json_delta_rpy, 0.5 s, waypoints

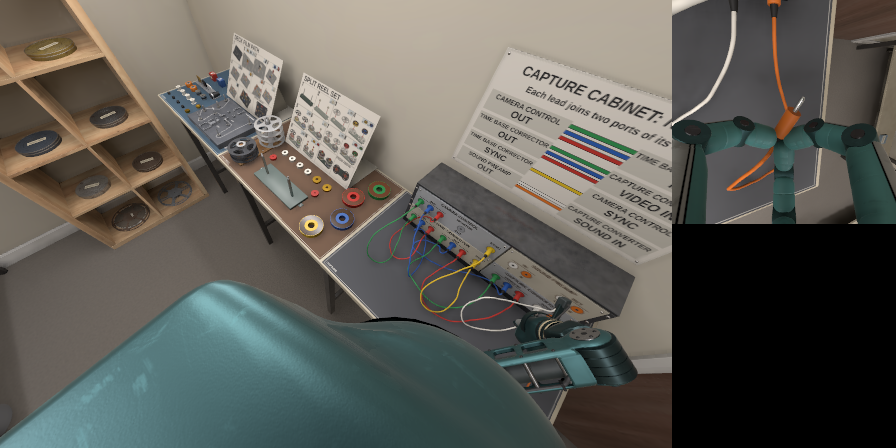R 452 -268 957, 12 -42 -90, -54 -79 29, 3, tips 0 -16 136, 8 4 138, -4 2 138. Base. Camera 81 48 1614, 40 37 -84, 68 -73 0

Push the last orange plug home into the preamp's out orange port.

{"arm": {"position": {"x": 67.2, "y": -43.1, "z": 27.1}, "rotation": {"roll": -26.6, "pitch": 5.8, "yaw": 26.2}, "grip": 0.00, "thumb": {"thumb_x": 0.0, "thumb_y": 4.7, "thumb_z": -2.3}, "index": {"index_x": -11.0, "index_y": -6.2, "index_z": -8.3}, "middle": {"middle_x": 10.2, "middle_y": -5.8, "middle_z": -8.5}}}
